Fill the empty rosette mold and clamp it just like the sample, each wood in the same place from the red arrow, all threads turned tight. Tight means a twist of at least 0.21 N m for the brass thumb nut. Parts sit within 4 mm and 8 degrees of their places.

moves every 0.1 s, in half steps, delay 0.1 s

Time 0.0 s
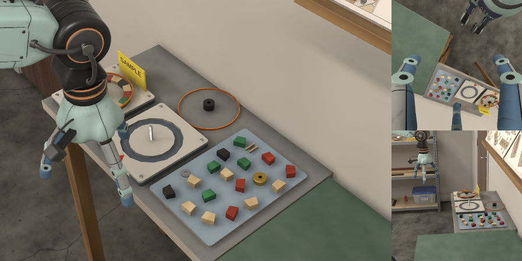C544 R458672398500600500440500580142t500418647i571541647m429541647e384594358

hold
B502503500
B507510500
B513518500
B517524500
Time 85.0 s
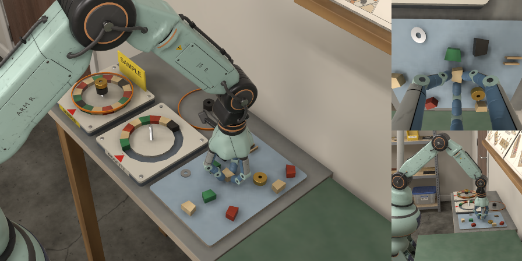C544 R515750463500600500598500518018t500482646i515510646m488507644e458626438

R499484501
R497474503
R490468510500504500500
R470470533503512497500
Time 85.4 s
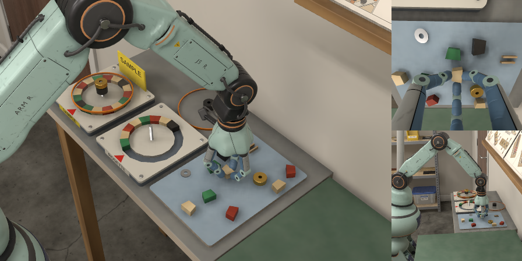C544 R515746463501600500598499518017t500482646i515510646m488507643e457624438

R448476561503518494500i497494498
R430488580503524491500
R421498588506528491500
R417504590507528490500
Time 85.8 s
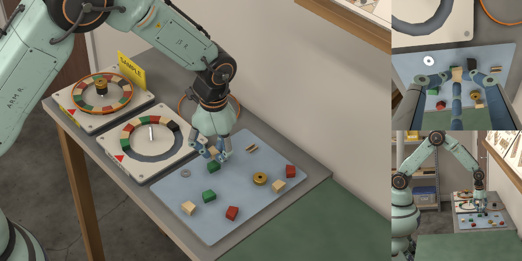C544 R505741475505600501600495506017t500482646i515510646m488507643e449619441

R421510585507528493500
R437508570506522494500
R456506550504516496500
R478504526504508499500
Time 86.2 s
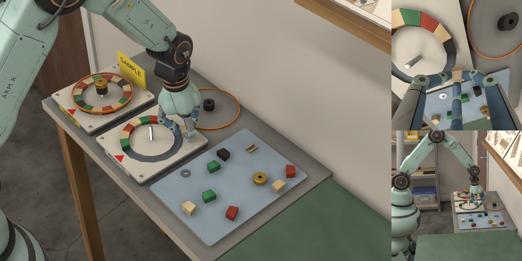C544 R489743493512599504598489486017t500482646i515510646m488507643e440617449

hold
hold
hold
hold
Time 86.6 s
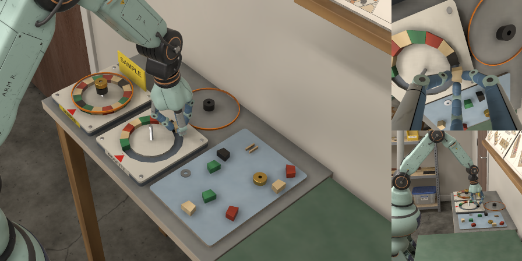C544 R486743496513599505598488482017t500482646i515510646m488507643e439617450

hold
hold
R500504497501502499500i497493497
R500508497503504497500
R499512499
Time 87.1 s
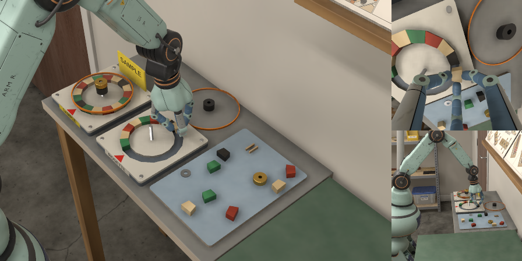C544 R486744496514599506597488481018t500482646i516509646m488507643e439617450

R500514500
R500514500
R499512501
R494508500
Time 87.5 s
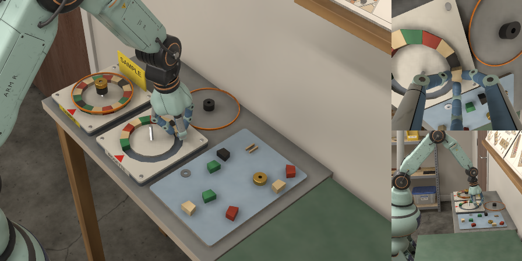C544 R486747496514599506597487480018t500482646i516509645m488507643e440618451

hold
R499502499497500506500
R503502500496500513500t500504499i497496499
R506502503494500517500t500501500i499498500
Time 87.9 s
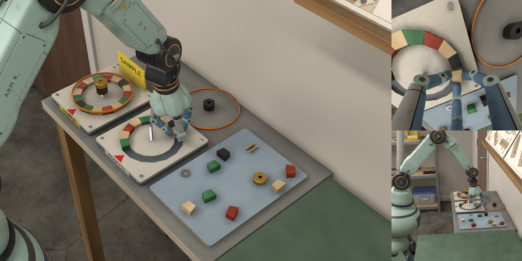C544 R485748496511599505598490480018t500482646i516509645m488507643e440619452

R504502501494500517500t500499500i501500500m499501500
R501502501497500511500t500497499i503501499m497502500
R501500501t500497499
Rt500498500i502501500
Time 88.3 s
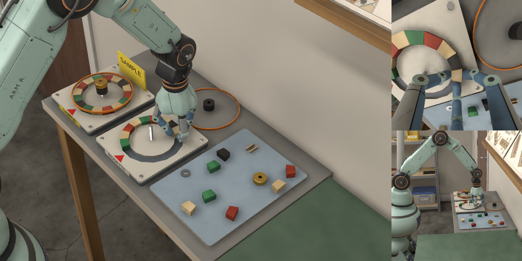C544 R486748496501600502598499481022t500479646i518510645m487508643e443622453

Rt500498501m497501501
Ri501501501m496502502
R500492500i501501501m495502502
R501484499t500498500i502502501m495503502
R503476497t500498500
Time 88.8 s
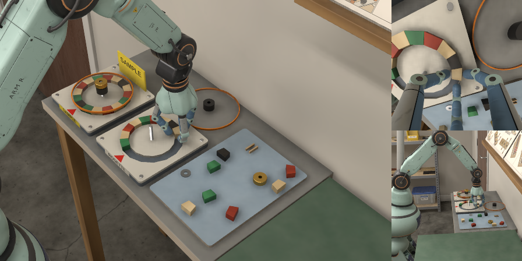C544 R486747496501600502598499481028t500477646i520511646m482510645e443622453

R508472494500496500500t500498500i502501500m497502501
R530474484499488501500
R552482470499480501500i501500500
R568494460497472500500
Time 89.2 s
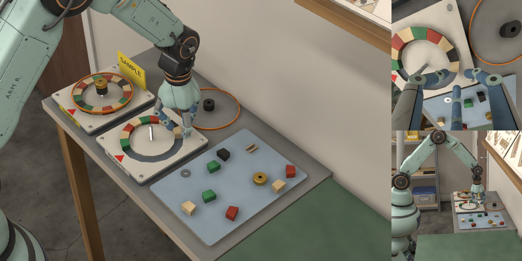C544 R489742494501600502599499485034t500475646i522513646m479512646e443619450

R576506454497468500500
R579514454497468500500
R576516457499470499500
R561514464499476499500
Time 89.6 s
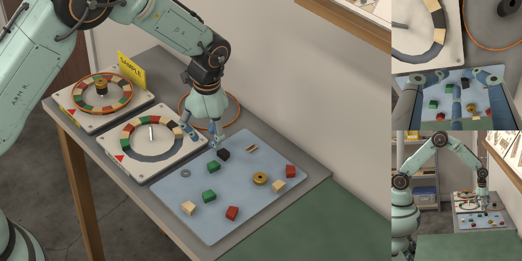C544 R505742485500600501600500507034t500475646i522513646m478513646e451623447

R542510474499482499500
R521504487
hold
R500500500500500500500
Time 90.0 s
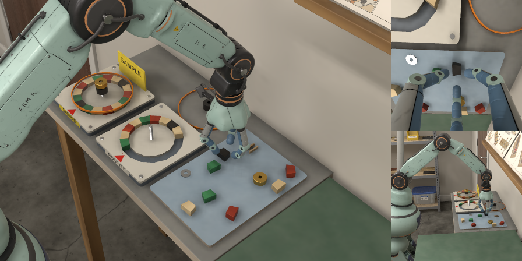C544 R514744479500600500598500521034t500475646i522513646m478513646e456627445

hold
hold
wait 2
R499510501
R499520501
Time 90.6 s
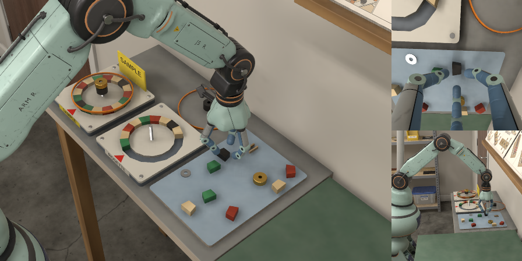C544 R514744479500600500598500521034t500475646i522513646m478513646e456627445

R501522501t500504499i495497499m505497499
R501518501t500505500i496498500m504498500
R500512500t500501500i499500500m500500501
R499506499t500503499i496498499m504498499
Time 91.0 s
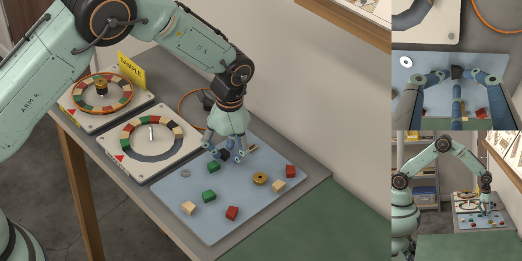C544 R515749480500600500598500521028t500478646i519511646m481511646e458630446

Rt500499500i501500500m499500500
Rt500503499i496498499m504497498
Rt500503501i498498501m503498501
hold
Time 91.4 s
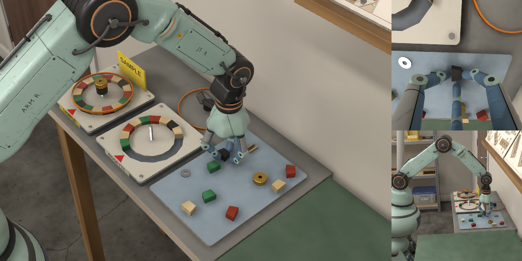C544 R514749479500600500598500521026t500479646i518510646m482510646e458630446

Rt500499500i501500500m499501500
Rt500502498i496497497m503499497
Rt500503498i494496497m504498497
Rt500505498m505497498
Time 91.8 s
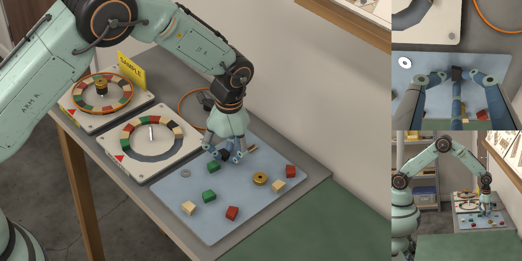C544 R514749479500600500598500521022t500480646i516510646m485509645e458630446

hold
hold
Ri497495498
R500498500
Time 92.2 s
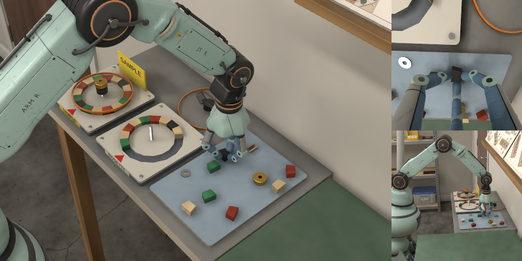C544 R514749479500600500598500521017t500481646i514510646m489506644e458630446

R500490500
R500476500
R500460500
R500446500
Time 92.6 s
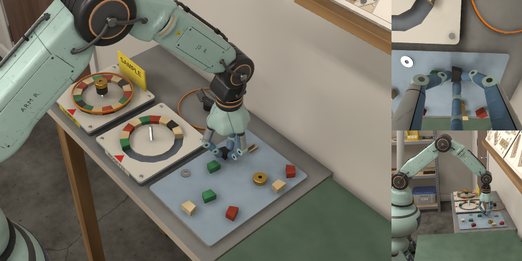C544 R514747479500600500598500521016t500481646i514510646m489506643e457629445

R493440501
R479440502499500501500
R449450503497500503500
R421460503496500504500
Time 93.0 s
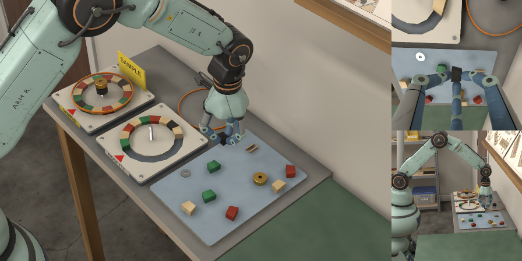C544 R512734480500600500598500521016t500481646i514510646m489506643e452622443

R397482505496500507500i497494498
R383502505494500509500
R380518505493500510500
R380528505494500509500
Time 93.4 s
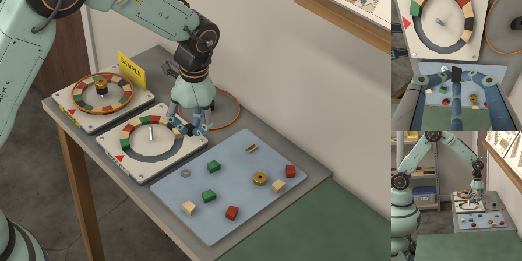C544 R491730480497600497598504521016t500481646i515509646m489506643e440613441

R383536505494500509500
R393538503494500509500
R421538503
R449534503499500504500
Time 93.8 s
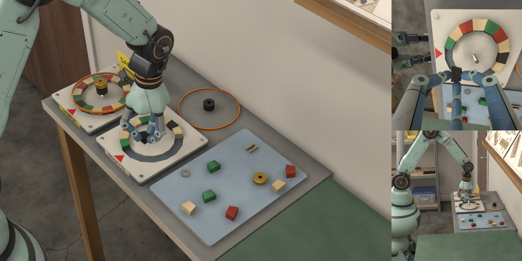C544 R466737481491599492597510520016t500481646i515509646m490506643e433610444

R473526502
R492518500500500503500
hold
hold
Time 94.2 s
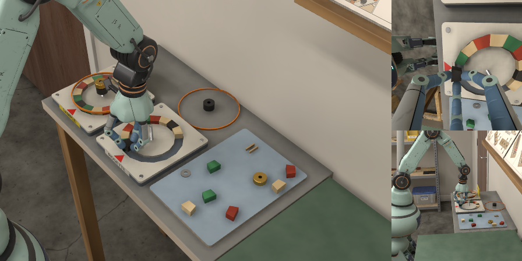C544 R459743482489599491597512520016t500481646i515509646m490506643e433612447

hold
hold
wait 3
R503504500500496500500t500505499i497493498
R503508500
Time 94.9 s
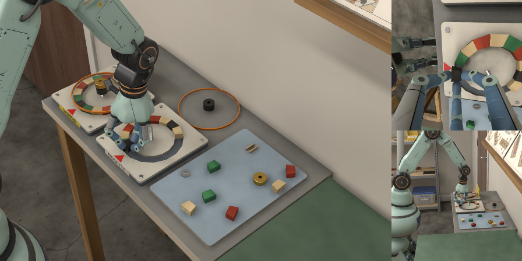C544 R459743482489599491597513521016t500481646i515509646m490506643e433612447

R501514499501496501500
R501516499
R500514500500500500500
R500510503
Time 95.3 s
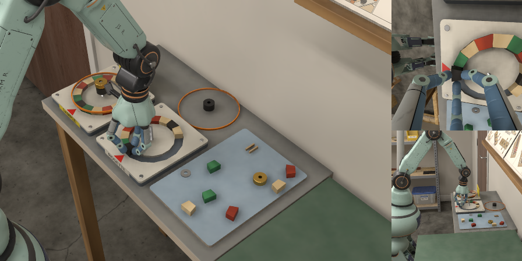C544 R459746481489599492596513523017t500481646i516509646m490506643e434613448

R501506504
R503504503501500499500
R500502500504500493500
R499502499510500487500t500503498i497496498
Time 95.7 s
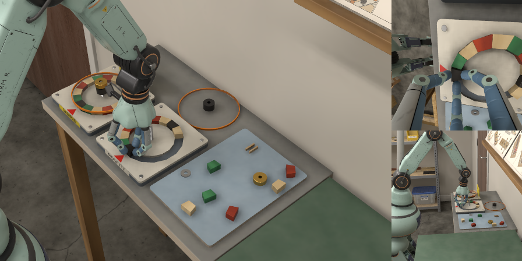C544 R459748482490599492597512523017t500481647i516508646m490506643e435614449

R496502499511500486500t500501499i499499499
R497500497511500486500t500499500i501501500m499501500
R497500497t500497500i503502500m497502500
Rt500496500i504502500m496502500
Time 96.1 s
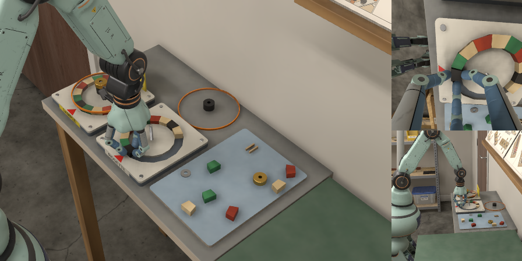C544 R459748482500600500597500523019t500479647i516509646m489506643e432611447

hold
Rt500499500i503501500m495503501
Rm495503502
R500492500i501501500m495503502
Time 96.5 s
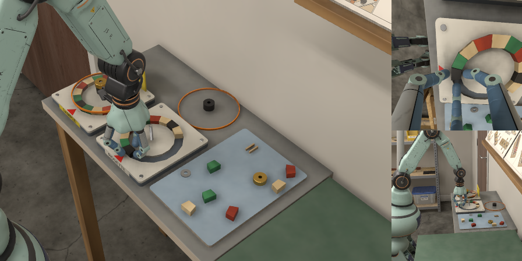C544 R459748482500600500597500523027t500476646i520511646m484509644e432611446

R500484500t500498500i502501500m495503502
R501476499500498500500
R511472494500492500500i501501500
R535474479500474500500
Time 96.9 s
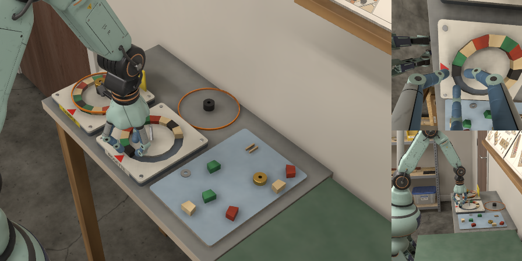C544 R459744481500600500597500525034t500475646i522512646m479512646e430609445

R561480461500454500500
R582490446500436500500
R597498436500422500500
R604506432499416499500
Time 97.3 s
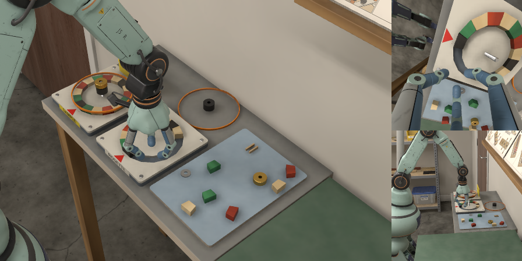C544 R474740472499600501580500559034t500474646i522513646m479512646e433608439

R607510429499414499500
R603516430499418499500
R596518437500424497500
R573514451499440496500
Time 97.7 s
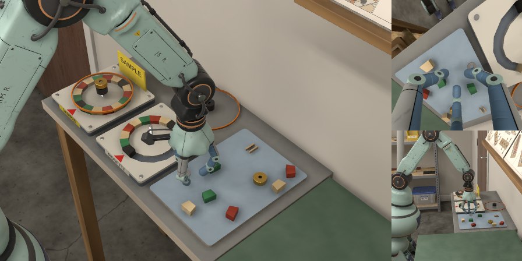C544 R496743457499600501531500595034t500474646i522513646m479512646e445613434

R549510467497460497500
R524506484499480499500
hold
hold
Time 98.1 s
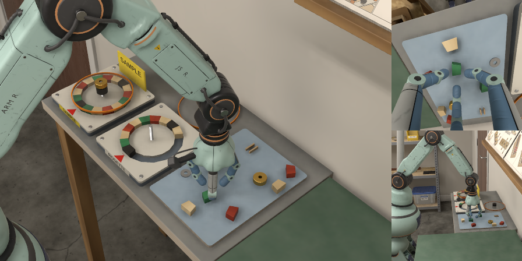C544 R505745451500600500506500600034t500474646i522513646m479512646e451617432

hold
hold
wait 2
R500510500
R499518499
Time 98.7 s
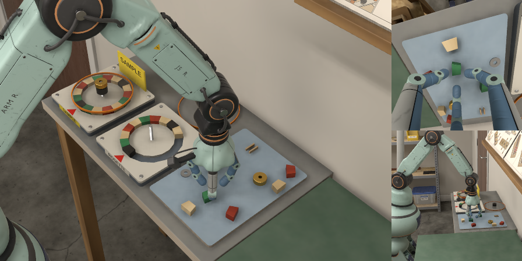C544 R505745451500600500506500600034t500474646i522513646m479512646e451617432

R499520499t500503499i496498499m504498499
R500518500t500504500i497498500m503498500
R500514500t500504500i497498500
Rt500499500i500500501m500500501
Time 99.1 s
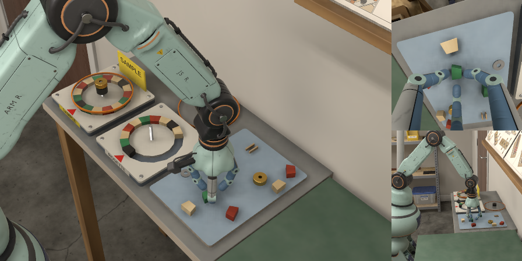C544 R505748451500600500506500600029t500477646i520511646m481511646e453619432

R500502500t500503499i495497498m505497498
Rt500504500i497498500m503498500
Rt500503501i496498501m503498501
Rt500499501i501501501m498501501
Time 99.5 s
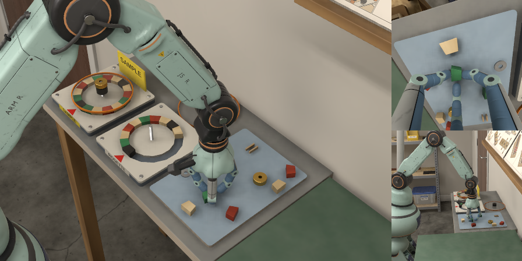C544 R505749451500600500506500600023t500479646i517510646m484509645e454619433

Rt500501499i496498498m502499499
Rt500504498i495496496m505497497
Rt500504498
Rt500505498i495496498m505497498
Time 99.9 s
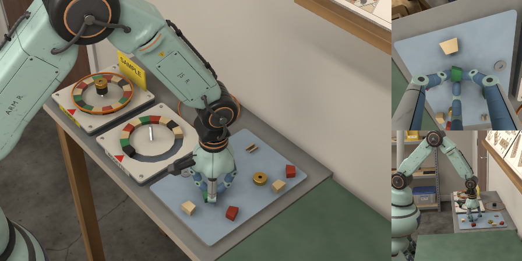C544 R505749451500600500506500600020t500480646i515510646m486508645e454619433

Ri496496499
Ri497496499
R500498500
R500492500
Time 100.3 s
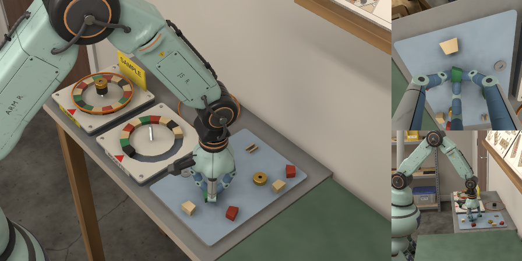C544 R505749451500600500506500600016t500481646i514510646m490506644e454619433

R499484501
R497474503500502500500
R489468509499508501500
R458470529497526503500i497494498
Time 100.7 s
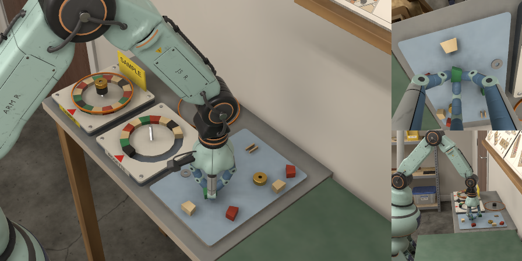C544 R505746451500600500507500600016t500481646i514510646m490506644e452617432

R425476550494546503500
R404488566489560503500
R392500576489570503500
R387508577489574503500
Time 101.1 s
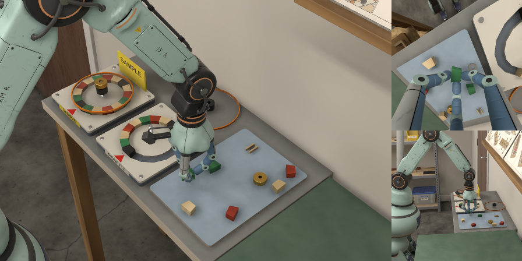C544 R491741461498600495536505593016t500481646i514509646m490506644e443612436

R393510571489570500500
R414510558490556501500
R439506541493538501500
R469504523497522500500
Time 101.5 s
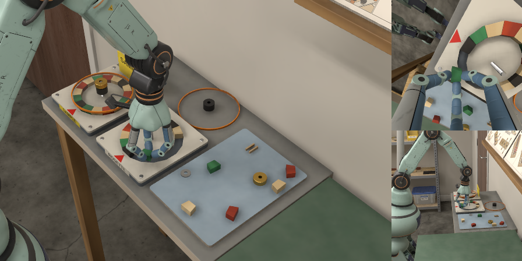C544 R468743475494599488576512564016t500481646i514509646m490506644e435612445

hold
hold
hold
hold
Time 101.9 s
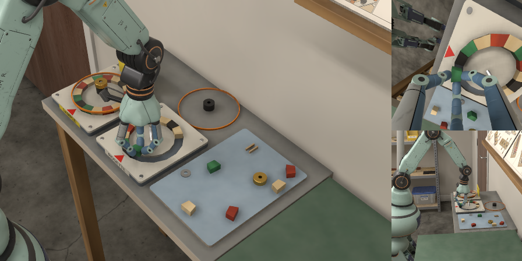C544 R464743478494599487582512556016t500481646i514509646m490506644e434612447

R500500500
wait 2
R501504501501496504500
R504510501503492508500
R503514500501494507500
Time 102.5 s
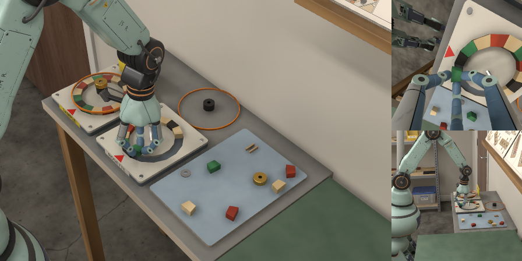C544 R464744478492599488581513557016t500481646i514509646m490506644e435612447

R500516500t500504499i498494498m501499499
R500514500
R500510500t500505498i497494498m501500500
R500506503
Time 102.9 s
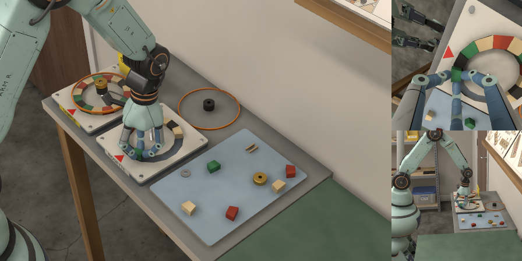C544 R465747479489599488579515559016t500480646i515509646m490505643e437615448

R500504506501500499500
R500502503507500496500
R499502499513500493500t500504499i497496498
R499502496517500491500t500502500i499499500
